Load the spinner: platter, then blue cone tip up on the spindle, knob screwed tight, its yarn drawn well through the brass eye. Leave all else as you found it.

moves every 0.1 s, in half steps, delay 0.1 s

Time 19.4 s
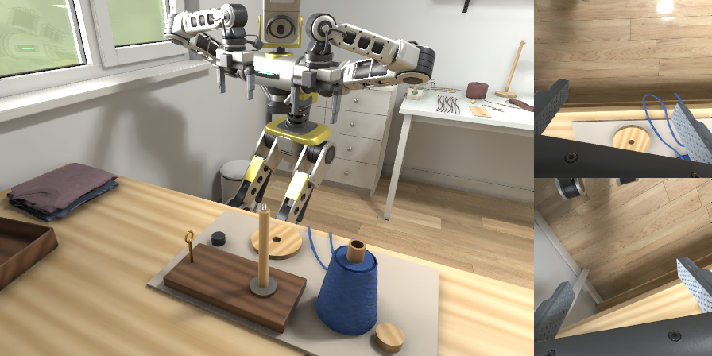C527 R479565505500600500576500435110e429523555 L534570464500600500576500435110e601537479

hold
B501500503
B505500509
B510500519
B516500529
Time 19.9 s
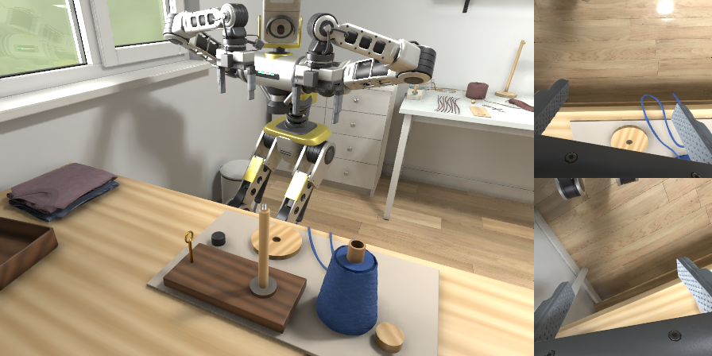C527 R480565503500600500577500437110e428523553 L535569463500600500578500437110e601537479

B521501538
L502500500 B525501547
R502500498 B529502555
B533502561
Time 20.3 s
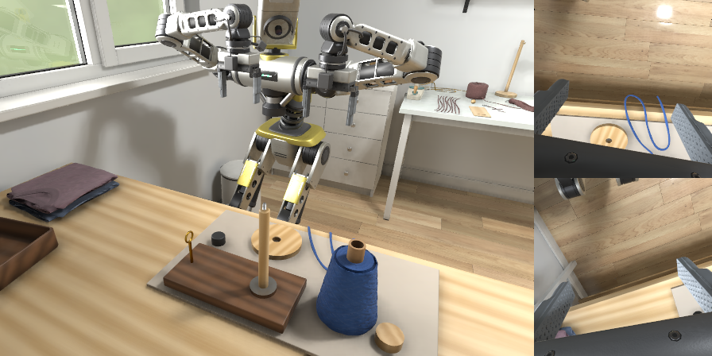C527 R484565491500600500585500447110e427523537 L544570459500600500585500447110e607537482

B536502567
B538502573
B540503577
L502500500 B542503579
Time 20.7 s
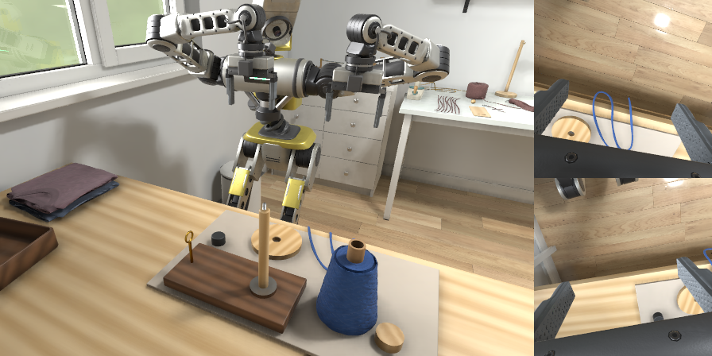C527 R494565473500600500594500465110e429522507 L559569453500600500594500465110e616537488

B544503581
B544503582
B543504582
B542504580
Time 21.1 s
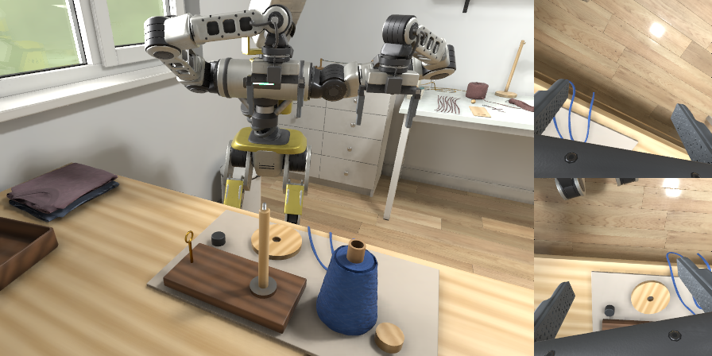C527 R510565453500600500599500489110e439522471 L578569450500600500599500489110e625537498

B541503577
B538502572
B535502567
B532502561
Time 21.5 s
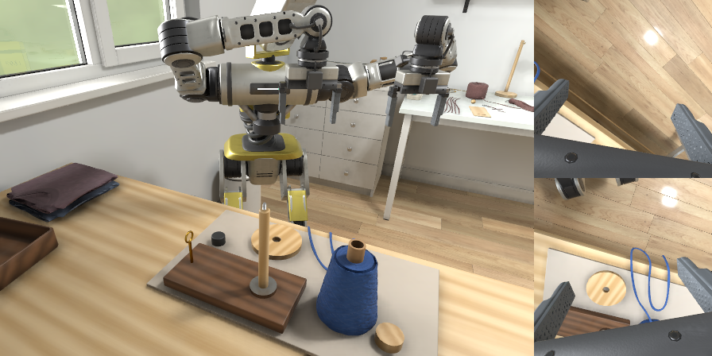C527 R532565439500600500599500514110e461522434 L598569453500600500599500514110e632537512

B529502555
B525501547
B521501538
L498500500 B516500529
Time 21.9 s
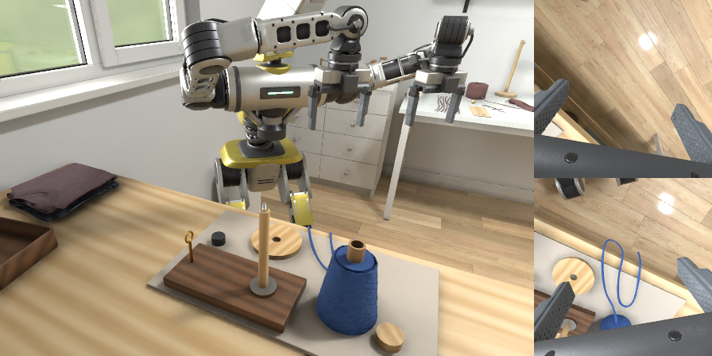C527 R544565434500600500596500527110e473522421 L608570456500600500596500527110e634537519

B510500520
R498500500 L498500498 B505500510
hold
hold
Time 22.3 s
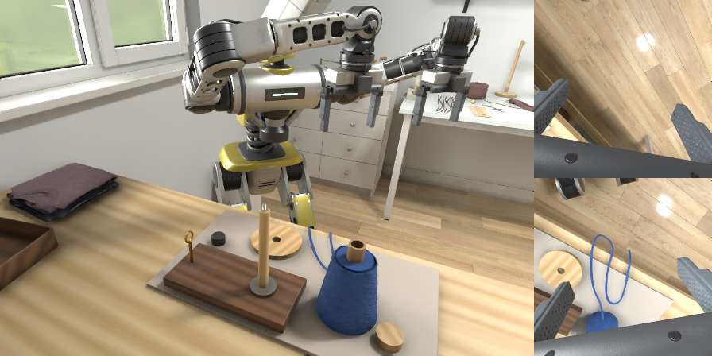C527 R549565432500600500595500532110e480522414 L612570457500600500595500532110e634537522

hold
hold
hold
R485512491502508500500 L485506493502492502500
R466526480506518502500 L471514484504482502500e498486472
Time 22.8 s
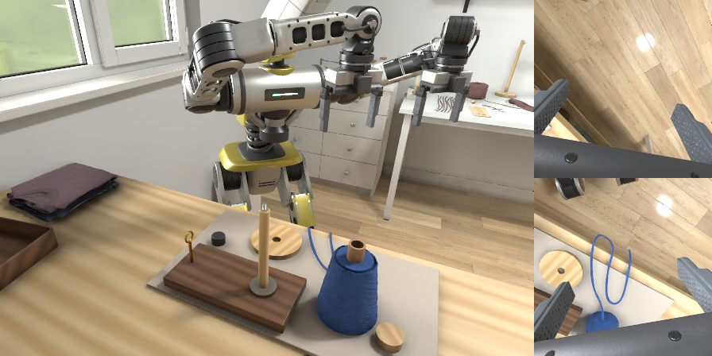C527 R549565432500600500595500532110e480523414 L612570457500600500595500532110e634537522

R448540470508526501500 L454522473508474503500
R437546467510532501500 L443526468508468505500
R431548465510534501500 L439526464508466505500
R429546465510536501500 L439528462508464505500
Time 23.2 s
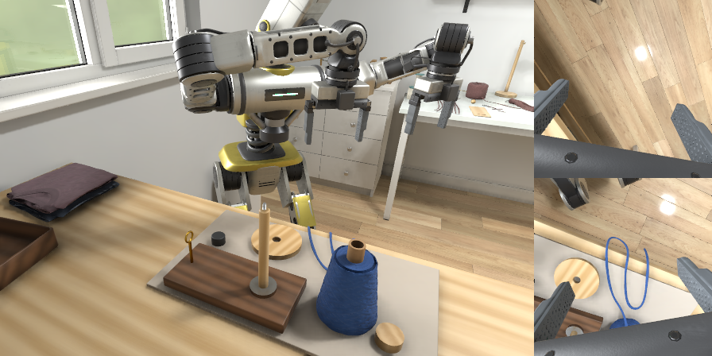C527 R539573426500600505599500514110e469527409 L603574452497600505588500548110e633532514

R427542467510536501500 L441530462509462507500
R427540467512536501500e411526495 L443528460509464509500e490488443
R426536469512536499500 L443528460507464510500e488492443
R428534471510536497500 L443528460507464510500e484488445
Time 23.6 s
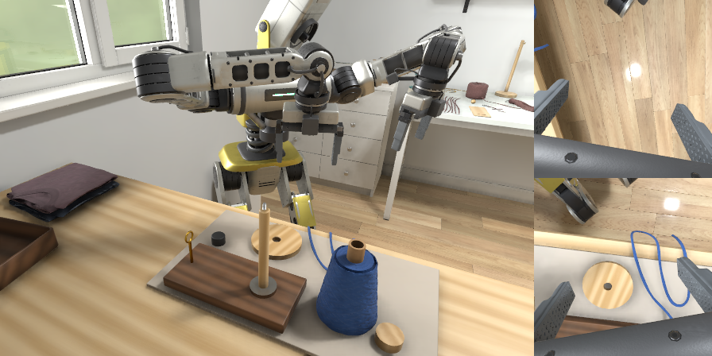C527 R523582419502599513599500487110e451534406 L590580444490599510572500570110e630526502

R434530473510536497500 L439528458505464508500
R440530472510536497500 L434528455505464510500
R450528474510536497500 L428530455505464510500
R458528475510536497500 L424528454505462510500e470490442
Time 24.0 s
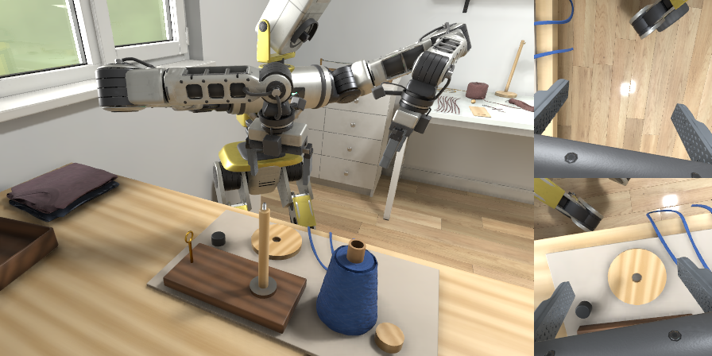C527 R509589413509598519592499461110e432540408 L577586435481598511550500586110e626524489

R468526476510536495500 L418528454503462512500e466490442
R474526476510536493500 L412530452503464512500
R482524477508536493500 L408530453501464512500
R486526477508536493500 L404528449501464512500
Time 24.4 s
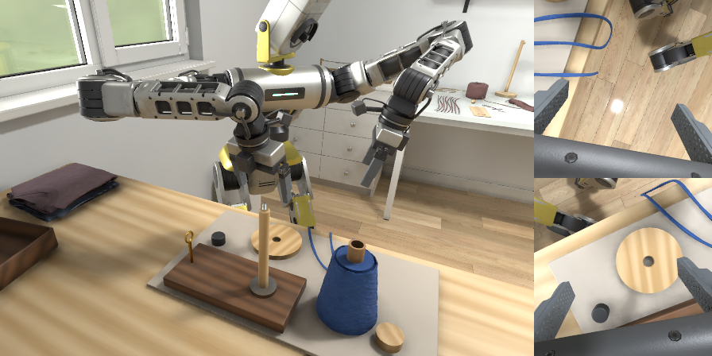C527 R501595408518596523578500438110e421546412 L559593425471595508525499597110e618522476

R490524479508536493500 L404528451499464512500e445498440
R494526476505536492500 L404530451499464510500e440496442
R496526478505536492500 L408532451499464510500e438500445
R497528480505536492500 L412534454497466510500e438504450
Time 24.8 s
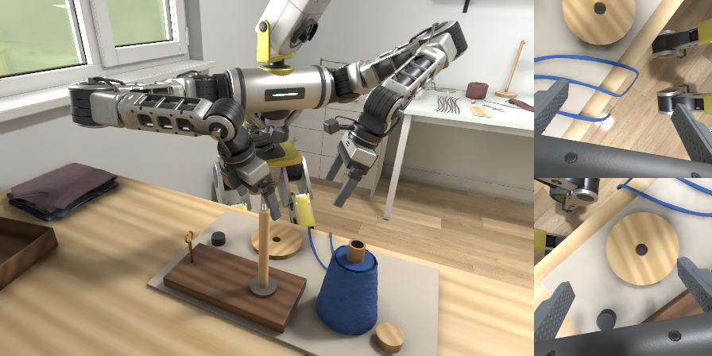C527 R499601403529593521559500419110e415550416 L538599415463593500498499600110e607522462

R497530482505532492500 L427534459497470510500e443504460
R497530486503530492500 L441534468497474508500
R499526490501524492500 L464530479496480506500
R500522496502516494500 L483524489498488504500
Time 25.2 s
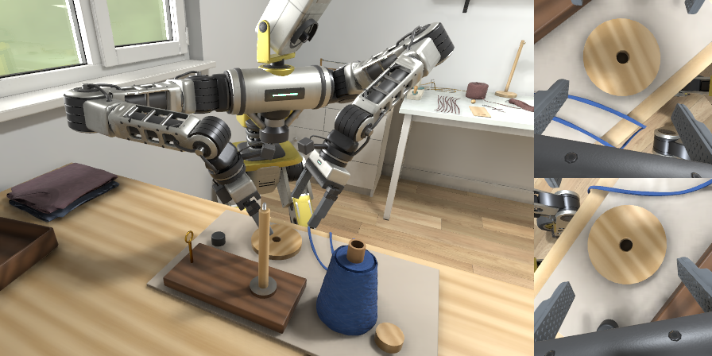C527 R499607399540590517537501407110e410553419 L522607406458590490475499597110e594523453

R500512498 L496512496
R500504500500502500500
L500500500498500500500
R500500500
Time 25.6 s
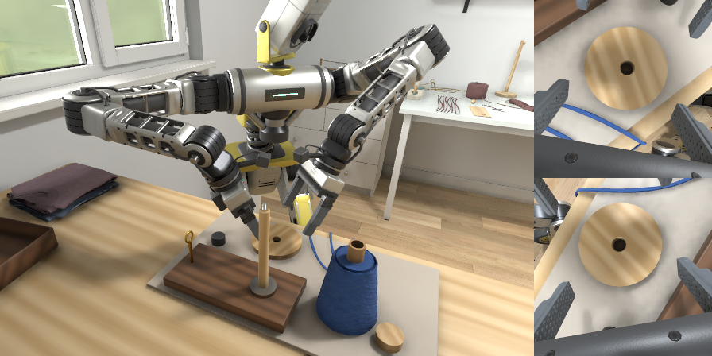C527 R498610399544589514530500405110e409555420 L520610405456589487470499595110e592524451

hold
R502504500 L500502500
R502518500 L500518500
R500536500 L500536502
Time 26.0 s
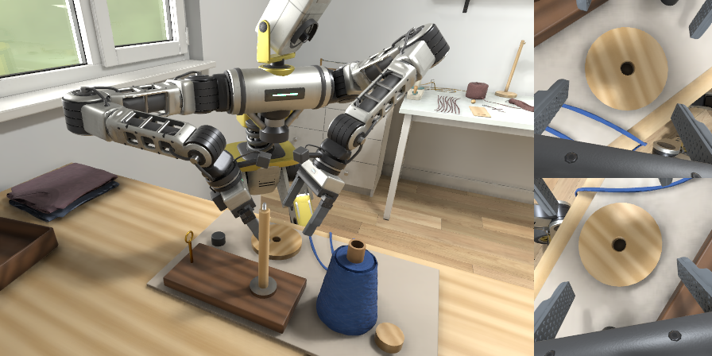C527 R499611399543589514530500405110e409555420 L520610405456589486470500595110e591524451

R500546500498500500500 L500548502
R500548500e504510496 L500548502
R500540500e504506496 L500542500
R498530500e504504498 L500530500500500498500
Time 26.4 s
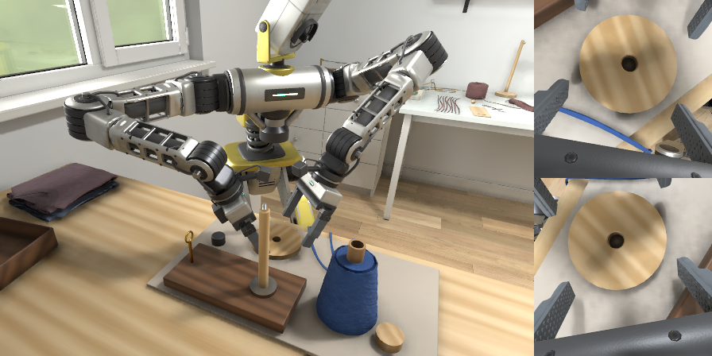C527 R499619399543589513530500405110e410557420 L519619405456589486470500595110e590528449

R500518500 L500518500
R500508500 L500508500
R500504500
hold
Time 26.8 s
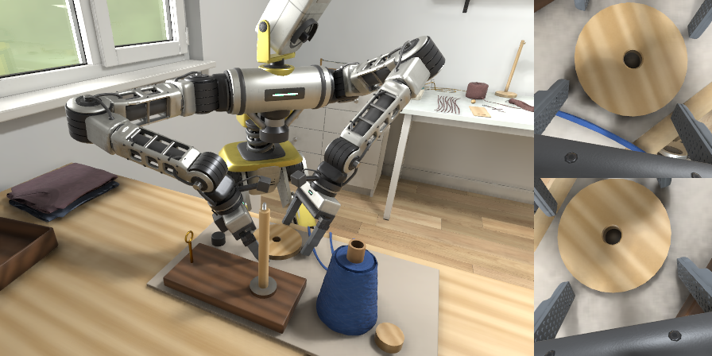C527 R499624399543589513530500405110e410558419 L519624405457589486470500595110e589530447

R500500500500500500470 L500500500500500500470
hold
hold
R504500502 L494498498500500502495
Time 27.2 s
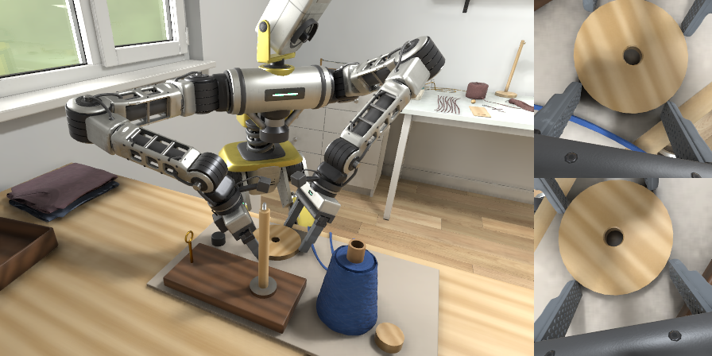C527 R498624398543589513530500405086e410558419 L520624405458590487470500595083e589530447

hold
hold
R506478502500500498496 L492476499498502502508
R506450502 L492448499
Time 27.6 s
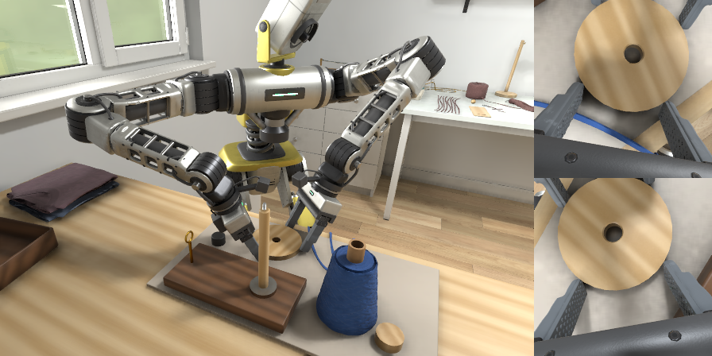C527 R498623398542590513530500405083e410558419 L520624406458590487470500595081e589530447

R506420500 L492418497
R506402498 L490402495
R504390494 L487392491500500504500e510458529
R501386490 L485388487
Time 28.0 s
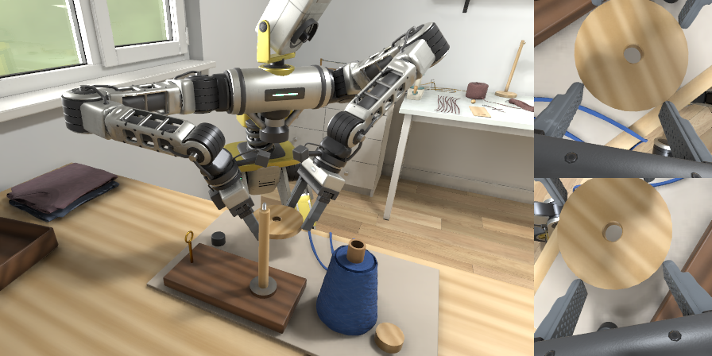C527 R497606398542590513530500405081e409554420 L520606405458590487470500595081e592523452

R501388484 L483386481
R498390478502498498500e512464495 L482388475
R496394470e514462495 L478392468500498504500
R491398459500496496500 L473398458
